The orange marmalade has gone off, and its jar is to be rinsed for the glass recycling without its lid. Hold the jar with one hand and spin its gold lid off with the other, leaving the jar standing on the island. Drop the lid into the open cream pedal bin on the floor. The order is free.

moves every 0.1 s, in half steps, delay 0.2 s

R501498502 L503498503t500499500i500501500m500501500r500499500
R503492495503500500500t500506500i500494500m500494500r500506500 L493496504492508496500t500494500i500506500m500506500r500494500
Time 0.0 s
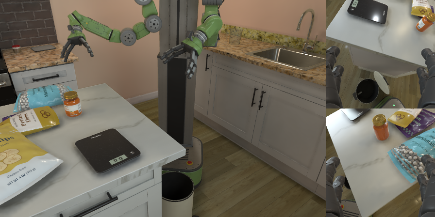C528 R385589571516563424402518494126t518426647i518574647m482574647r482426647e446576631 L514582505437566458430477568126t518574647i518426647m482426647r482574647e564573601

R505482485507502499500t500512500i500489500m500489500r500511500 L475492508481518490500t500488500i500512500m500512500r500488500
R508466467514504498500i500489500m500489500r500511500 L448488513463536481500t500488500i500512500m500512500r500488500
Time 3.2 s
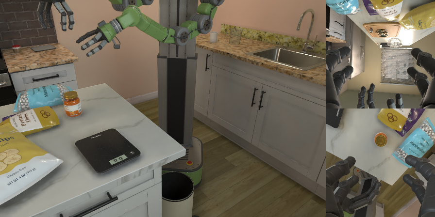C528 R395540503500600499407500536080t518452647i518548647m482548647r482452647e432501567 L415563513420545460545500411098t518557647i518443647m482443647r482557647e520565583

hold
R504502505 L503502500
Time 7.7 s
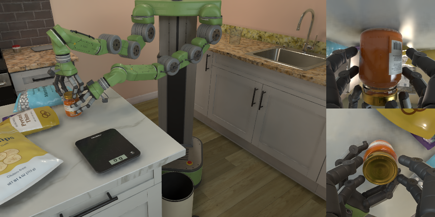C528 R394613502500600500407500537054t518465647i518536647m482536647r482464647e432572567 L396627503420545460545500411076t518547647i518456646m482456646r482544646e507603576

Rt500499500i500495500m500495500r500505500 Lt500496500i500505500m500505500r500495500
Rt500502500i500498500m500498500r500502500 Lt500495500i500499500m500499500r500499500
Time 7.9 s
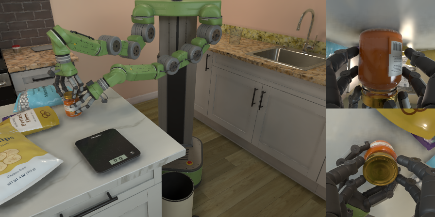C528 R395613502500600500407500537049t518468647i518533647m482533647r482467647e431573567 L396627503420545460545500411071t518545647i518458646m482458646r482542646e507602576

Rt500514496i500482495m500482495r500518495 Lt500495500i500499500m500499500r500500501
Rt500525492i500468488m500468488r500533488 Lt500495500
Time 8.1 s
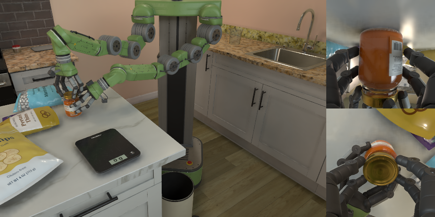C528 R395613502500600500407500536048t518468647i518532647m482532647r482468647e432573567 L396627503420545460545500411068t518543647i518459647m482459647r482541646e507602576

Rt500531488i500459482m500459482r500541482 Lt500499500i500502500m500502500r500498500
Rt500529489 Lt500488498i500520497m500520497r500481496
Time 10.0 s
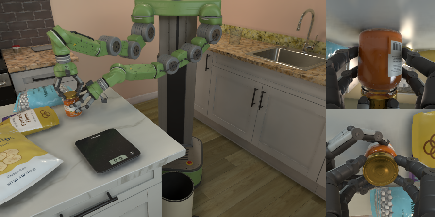C528 R394613502500600501418500443043t520471646i518529646m482529646r482471646e431573567 L396627503421546460546500411060t519537646i518461646m482460646r482537646e507601576

R504494505500390500500i501461483m501462484r501539483e496494495
R504494505500390500500i501461483m501462484r501539483
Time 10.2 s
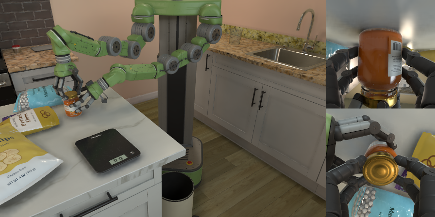C528 R394613502499600500446500416043t520471646i518529646m482529646r482471646e431574567 L396627503421546460545501411060t519537646i518461646m482460646r482537646e507601576

R503494503502388499500i501461483m501462484r501539483e496492495 Le499498498
R503494503502388499500i501461483m501462484r501539483
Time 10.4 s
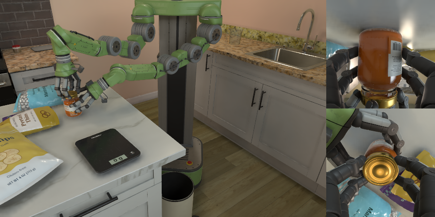C528 R394613502499600500483500402043t520471646i518529646m482529646r482471646e431574567 L396627503421546460545501411060t519537646i518461646m482460646r482537646e507601576

R504494505500390500500i501461483m501462484r501539483e497494497 Le499500498
R504494505500390500500t498528490i501461483m501462484r501539483
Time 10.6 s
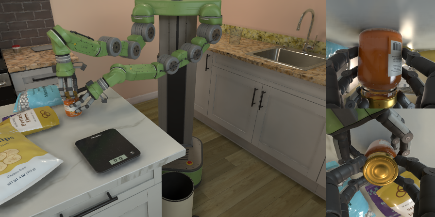C528 R394613502500600500522500402043t520471646i518529646m482529646r482471646e431574567 L396627503421546460545501411060t519537646i518461646m482460646r482537646e507602576

R502494506500390500500i501461482m501462483r501539482e497492497 Le499500498
R501492504500390500500i502461482m502462483r502539482
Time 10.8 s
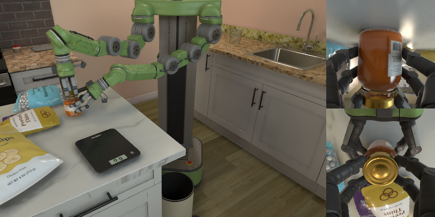C528 R394613502500600500558500418043t520471646i518529646m482529646r482471646e431574567 L396627503421546460545501411060t519537646i518461646m482460646r482537646e507602576

R501494504500390500500i502461482m502462483r502539482e499496496
R504494505501390502500i502460482m502461483r502539483e498498494
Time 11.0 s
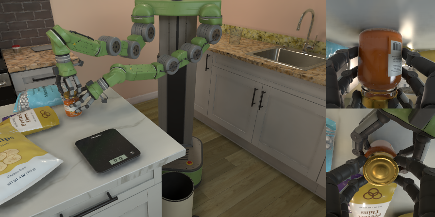C528 R394613502500600500584500446043t520471646i518529646m482529646r482471646e431573567 L396627503421546460545501411060t519537646i518461646m482460646r482537646e507602576

R504494505501390502500i502460482m502461483r502539483e499498496
R504494505500390500500i502460482m502461483r502539483e496498495
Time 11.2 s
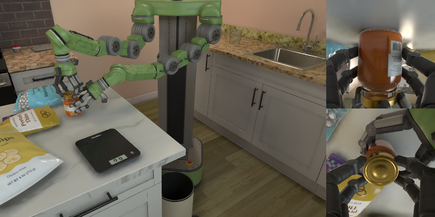C528 R394613502500600500598500482043t519471646i518530646m482529646r482471646e431573566 L395627503421546460545501411060t519537646i518461646m482460646r482537646e507602575

R503492503500388500500i502460482m502461483r502539483e497496497
R501494504498388501500i502460482m502461483r502539483e497498497
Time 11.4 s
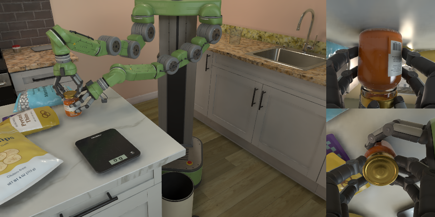C528 R394613502500600501598500521043t519471646i518530646m482529646r482471646e431573566 L395627503421546460545501411060t519537646i518461646m482460646r482537646e507602576

R503494503498390501500i502460482m502461483r502539483e499496498 Le499500498
R504494505500392500500i502460482m502461483r502539483
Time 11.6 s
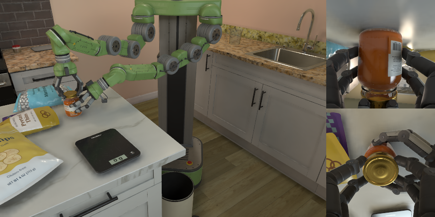C528 R394613502500600501582499557043t519471646i518530646m482529646r482471646e431573566 L396627503421546460545501411060t519537646i518461646m482460646r482537646e507602576

R504494505500406500500i502460482m502461483r502539483e497496497 Le500502497
R503492503500424500500i502460482m502461483r502539483
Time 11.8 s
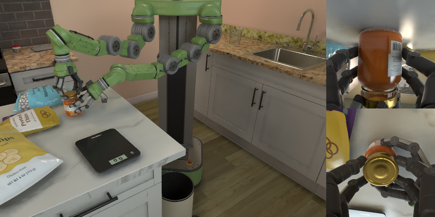C528 R394613502500600500554500584043t519471646i518530646m482529646r482471646e431573567 L395627503421546460545501411060t519537646i518461646m482460646r482537646e507602575

R501490504500456500500i502460483m502461483r502539483
R503490503500482500500i502461483m502461483r502539483
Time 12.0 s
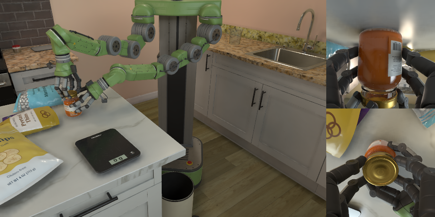C528 R394612502500600501522499598043t519471646i518530646m482529646r482471646e431573566 L396627503421546460545500411060t519537646i518461646m482460646r482537646e507602575

Ri502460483m502461483r502539483
R503496503i502460482m502461483r502539483
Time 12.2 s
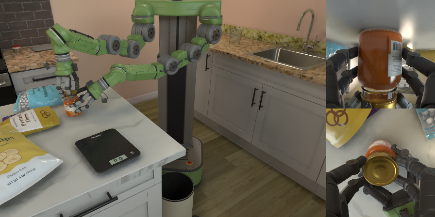C528 R394611502500600501503499600043t519471646i518529646m482529646r482471646e431572566 L396627503421546460545500411060t519537646i518461646m482460646r482537646e507602575

Ri502460482m502461483r502539483
Ri502461482m502461483r502539483
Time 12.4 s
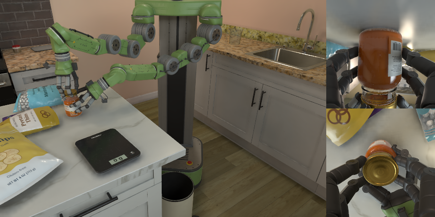C528 R394611502500600501501499600043t519471646i518529646m482529646r482471646e431572566 L396627503421546460545501411060t519537646i518461646m482460646r482537646e507602575

Ri502461482m502461483r502539483
Ri502461482m502461483r502539483
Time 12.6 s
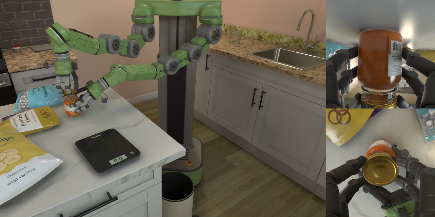C528 R394611502500600501502499600043t519471646i518529646m482529646r482471646e431571566 L396627503421546460545500411060t519537646i518461646m482460646r482537646e507602575

R505500506i502461483m502461483r502539483
Ri502461483m502461483r502539483
Ri502461483m502461483r502539483
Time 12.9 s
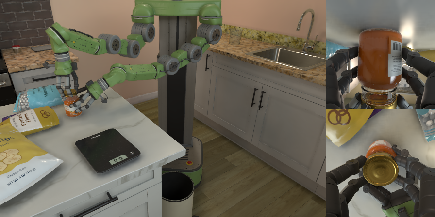C528 R394611502500600501502499600043t519471646i518529646m482529646r482471646e431571566 L396627503421546460545500411060t519537646i518461646m482460646r482537646e507602575

R505500503i502461483m502461483r502539483
Ri503461482m503461483r503539483
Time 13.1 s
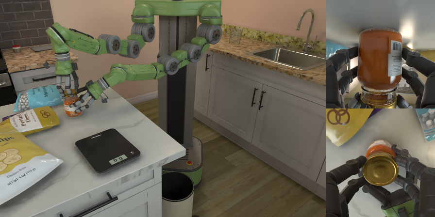C528 R394611502500600501502499600043t519471646i518529646m482529646r482471646e431572566 L396627503421546460545500411060t519537646i518461646m482460646r482537646e507602576

Ri503461482m503461483r503539483
R503494503i503461483m503461483r503539483 Lt500486498i500523496m500523496r500479496
R503484503i503461483m503461483r503539483 Lt500499500i500500501m500501500r500500501
R505470503498500501500i503461483m503461483r503539483 Lt500501500i500499500m500499500r500501500
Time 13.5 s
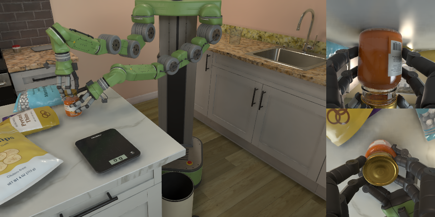C528 R395611502500600501502499600043t519471646i518529646m482529646r482471646e431572566 L396627503420546460545500411060t519537646i518461646m482460646r482537646e507602575

R510456505i503461483m503461483r503539483 Lt500501500i500499500m500499500r500501500
R514454507497504500500i503461483m503461483r503539483 Lt500501500i500499500m500499500r500501500
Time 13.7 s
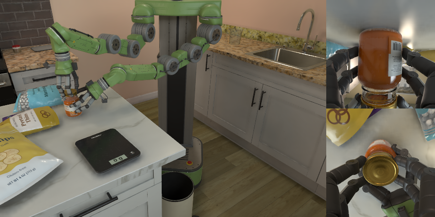C528 R394610502500600501502499600043t519471646i518529646m482529646r482471646e431571566 L396627503420546460545500411062t519538646i518460646m482460647r482538647e507602575

R518456509494512500500i503461483m503461483r503539483 Lt500502500i500498500m500498500r500502500
R522462510492526499500i503461483m503461483r503539483 Lt500509500i500492500m500492500r500509500
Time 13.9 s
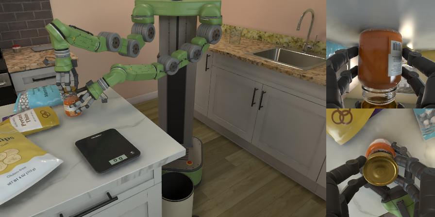C528 R395606502500600500502500600043t519471646i518529646m482529646r482471646e431568566 L396627503420546460545500411065t519539646i518458647m482458647r482540647e507602576

R523470509487542498500i503461483m503461483r503539483 Lt500514501i500487500m500487500r500514500
R526476509482554494500i503461483m503461483r503539483e511516525 L510494505t500511501i500491500m500490500r500511500e497496497
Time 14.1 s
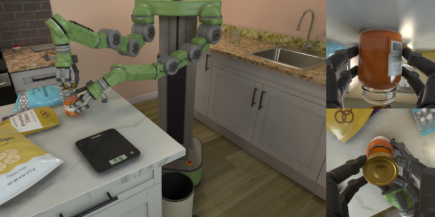C528 R396602503500600499506501600043t519471646i518529646m482529646r482471646e432565568 L396627503420546460545500411066t519540646i518458647m482457647r482541647e507603576

R526480509479558491500i503461483m503461483r503539483e509530529 L520488512500496500500m500495500e508516506
R526482512477560488500i503461483m503461483r503539483e507538530 L539478522502494499500
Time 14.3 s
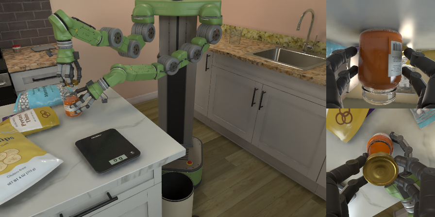C528 R398598503500600494519506598043t519471646i518529646m482529646r482471646e434564570 L396627503420546460545500411080t519547646i518452647m482452647r482547647e507603576

R526486512474560485500i503461483m503461483r503539483 L561466532503490497500
R528486511472560479500i503461483m503461483r503539483 L587454534505486496500
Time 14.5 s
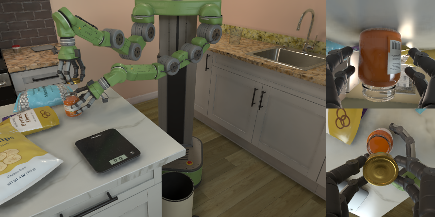C528 R401596503501599486540512591043t519471646i518529646m482529646r482471646e435567573 L397626503421546459546500411089t519553647i518447647m482447647r482553647e508604576

R529488512471558475500i503461483m503461483r503539483 L608450537505482496500
R530488511470556473500i503461483m503461483r503539483 L626450527505480493500
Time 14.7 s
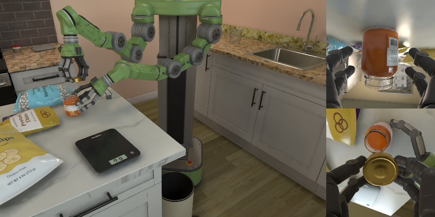C528 R403595504501597477559518579043t519471646i518529646m482529646r482471646e437571577 L403623506423547457549501413090t519553647i518447647m482447647r482553647e512610579

R530490511471554469500i503461483m503461483r503539483 L636456515505480493500
R536492511473552465500i503461483m503461483r503539483e514552541 L643462502506480495500e533514508
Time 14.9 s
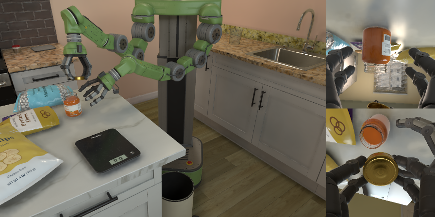C528 R406594505504594466576520563043t519471646i518529646m482529646r482471646e438575582 L413619510426548454554502416090t519553647i518447647m482447647r482553647e517616583

R547492512475548464500i503461483m503461483r503539483e516564534 L645470492506478495500e559518510
R565492515479542460500i503461483m503461483r503539483 L646474483506478495500e556516507
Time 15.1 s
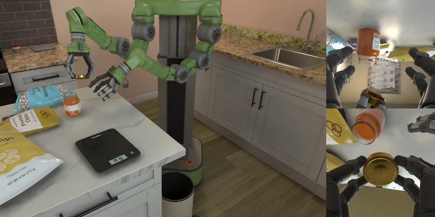C528 R409593505505589455588517544043t519471646i518529646m482529646r482471646e440580587 L427614512430551449560502420090t519553647i518447647m482447647r482553647e523620586

R586492521481536456500i503461483m503461483r503539483 L647478478505478496500
R609500526487530454500i503461483m503461483r503539483 L648480474505478496500
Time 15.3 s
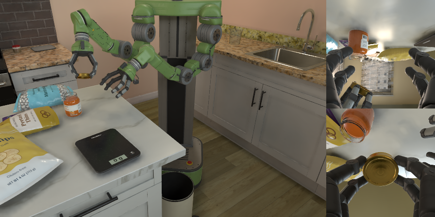C528 R413592506507584446596509526043t519471646i518529646m482529646r482471646e442587591 L442611511435553445566503425090t519553647i518447647m482447647r482553647e529622587

R624508528492524454500i503461483m503461483r503539483 L646482471503478495500
R632520529500520453500i503461483m503461483r503539483 L646486468505478493500
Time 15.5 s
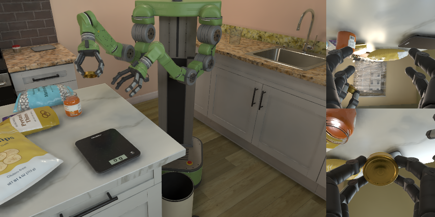C528 R422591508512578439599495513043t519471646i518529646m482529646r482471646e446592596 L457609508440555442571503430090t519553647i518447647m482447647r482553647e535624588

R634530528507516452500i503461483m504461483r504539483 L645488466505476493500
R633540526514514454500i504461483m504461483r504539483 L645488463505476496500
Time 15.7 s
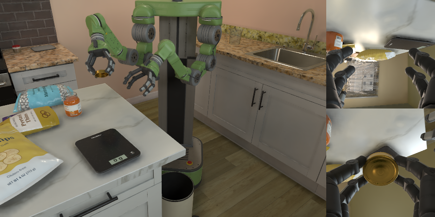C528 R434591511518573434598479504043t519471646i518529646m482529646r482471646e450599600 L472607505445556438576503435090t519553647i518447647m482447647r482553647e541625588

R630550526519514455500i504461483m504461483r504539483 L644490462503476497500
R628562527523514456500i504461483m504461483r504539483 L644490462502478496500
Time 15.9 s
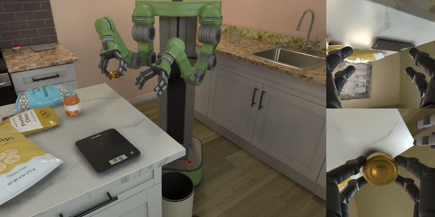C528 R448594513525570434593463497043t519471646i518529646m482529646r482471646e455606603 L487606502451558435581502442090t519553647i518447647m482447647r482553647e546625588

R623572527526514460500i504461483m504461483r504539483 L641492462502478496500
R616582525526516462500i504461483m504461483r504539483 L636492463502478496500
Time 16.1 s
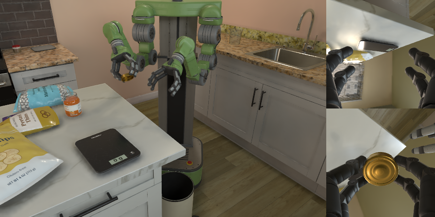C528 R461599516533570436586450489043t519471646i518529646m482529646r482471646e459610606 L501605498457559432586503449090t519553647i518447647m482447647r482553647e551625588

R609590523526518465500i504461483m504461483r504539483 L628492465500478497500
R602600521525520468500i504461483m504461483r504539483 L613494469500480497500
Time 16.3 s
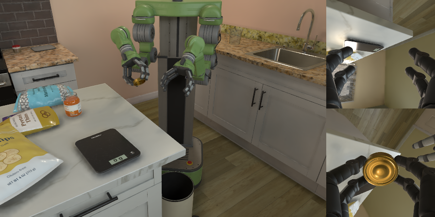C528 R474606519539570440577439480043t519471646i518529646m482529646r482471646e464614611 L516604494463560429589502455090t519553647i518447647m482447647r482553647e556624587

R592606519525524471500i504461483m504461483r504539483 L594494475500484497500
R582614519525528471500i504461483m504461483r504539483 L570494480500488497500
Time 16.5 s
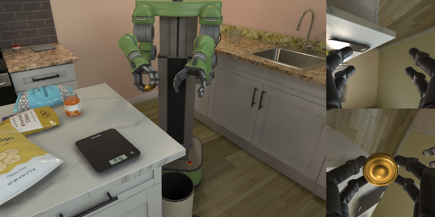C528 R486615521544570443567432469043t519471646i518529646m482529646r482471646e467619616 L530604490469561427592501462090t519553647i518447647m482447647r482553647e560623585

R574618519523530475500i504461483m504461483r504539483 L546496487499492498500
R564626517523534478500i504461483m504461483r504539483 L526498494499494498500
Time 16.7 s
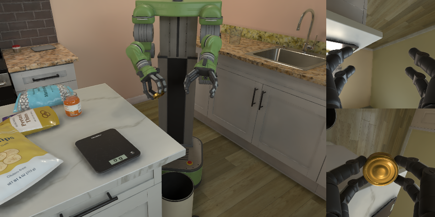C528 R496626523547570446556429457043t519471646i518529646m482529646r482471646e469624622 L540603487473561426594501467090t519553647i518447647m482447647r482553647e563622584

R557628515524538479500i504461483m504461483r504539483 L510498499
R549632514524540479500i504461483m504461483r504539483e500516521 Le501504492
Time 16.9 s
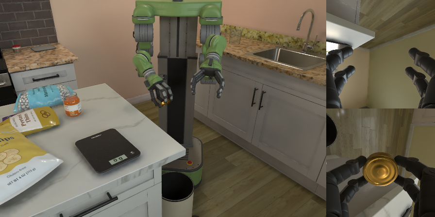C528 R505641525547571447541429443043t519471646i518529646m482529646r482471646e470630630 L546603485476561425595500470090t519553647i518447647m482447647r482553647e565622583

R543634511523542481500i504461483m504461483r504539483 L500498503500500500500
R537638510523544483500i504461483m504461483r504539483
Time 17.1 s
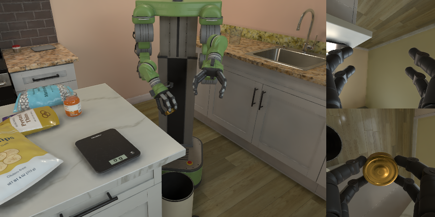C528 R510651526545572447531432434043t519471646i518529646m482529646r482471646e470631632 L547603485477561424596500471090t519553647i518447647m482447647r482553647e565622583

R532638510523548483500i504461483m504461483r504539483
R525638508524548482500i504461483m504461483r504539483
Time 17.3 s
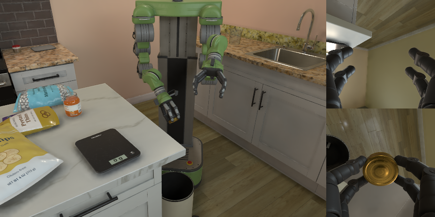C528 R514665527542573447516436425043t519471646i518529646m482529646r482471646e470633634 L547603485477561424596500471090t519553647i518447647m482447647r482553647e565623582

R521638506524550482500i504461483m504461483r504539483
R517638504526552481500i504461483m504461483r504539483
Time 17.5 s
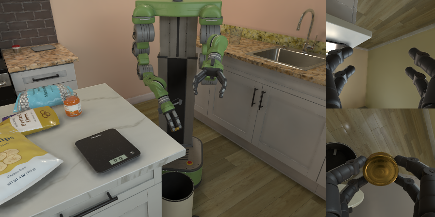C528 R517679528538575446499442418043t519471646i518529646m482529646r482471646e470635635 L547603485477561424596500471090t519553647i518447647m482447647r482553647e565623582

R514640504524552479500i504461483m504461483r504539483
R510642502523552478500i504461483m504461483r504539483
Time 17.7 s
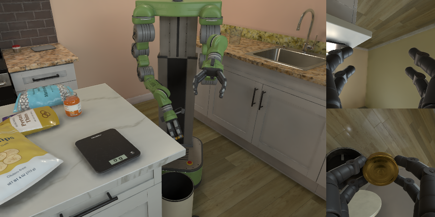C528 R520694528533578447481451415043t519471646i518529646m482529646r482471646e471638633 L547603485477561424596500471090t519553647i518447647m482447647r482553647e565623582

R507640502522554476500i504461483m504461483r504539483
R504636502520554475500i504461483m504461483r504539483
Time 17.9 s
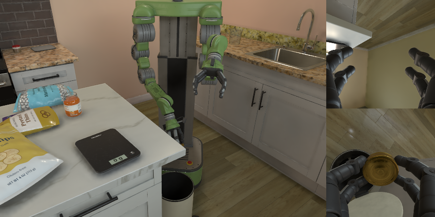C528 R521708529529580448462460417043t519471646i518529646m482529646r482471646e472640630 L547603485477561424596500471090t519553647i518447647m482447647r482553647e565623582

R504632502519554473500i504461483m504461483r504539483
R501618502518550474500t498528490i504461483m504461483r504539483
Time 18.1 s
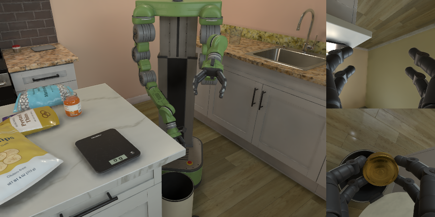C528 R522723529526582449444471423043t519471646i518529646m482529646r482471646e474643625 L547603485477561424596500471090t519553647i518447647m482447647r482553647e565623582

R500602500516544476500i505461483m505461483r505539483
R500578500512534480500i505461483m505461483r505539483
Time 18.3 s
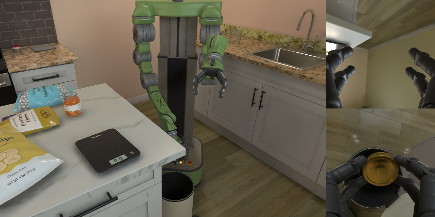C528 R522737529525583450428482433043t519471646i518529646m482529646r482471646e477645620 L547603485477561424596500471090t519553647i518447647m482447647r482553647e565623582

R498550501507524486500i505461483m505461483r505539483
R498526501505514493500i505461483m505461483r505539483
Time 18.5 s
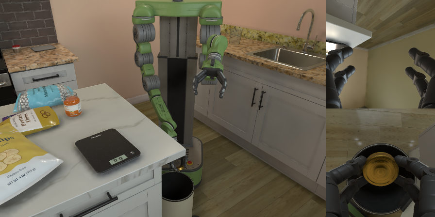C528 R523748529524584451417492445043t519471646i518529646m482529646r482471646e481646613 L547603485477561424596500471090t519553647i518447647m482447647r482553647e565623582

R498510501i505461483m505461483r505539483
Ri505461483m505461483r505539483
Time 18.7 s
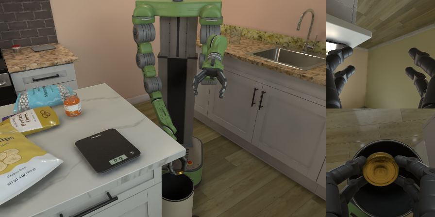C528 R523754529524584451412498453043t519471646i518529646m482529646r482471646e483646609 L547603484477561424596500471090t519553647i518447647m482447647r482553647e565623582

R498498501500500500500i505461483m505461483r505539483
Ri505461483m505461483r505539483
